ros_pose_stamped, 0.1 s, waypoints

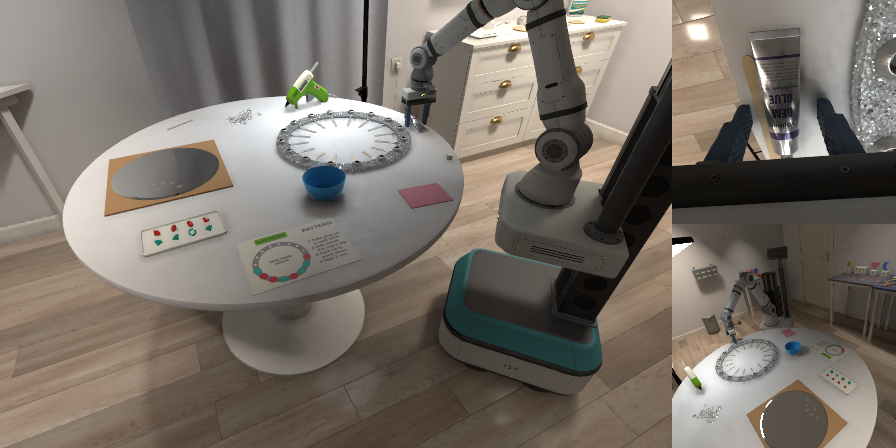R 506 -196 12, 0 0 -100, 77 64 0, 58. Base. Camera 260 1097 557, 32 -72 -62, -92 -39 -2
pose: {position: {x: 0.5063, y: -0.1964, z: 0.0121}, orientation: {x: 0.424, y: 0.906, z: 0.000, w: 0.002}}
gripper: {position: 0.0580}
base: {forward: 0.0000, left: 0.0000, turn_left: 0.000}

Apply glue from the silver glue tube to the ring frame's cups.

pose: {position: {x: 0.5064, y: -0.1964, z: 0.0141}, orientation: {x: 0.422, y: 0.907, z: 0.000, w: 0.002}}
base: {forward: -0.0007, left: 0.0000, turn_left: 0.000}
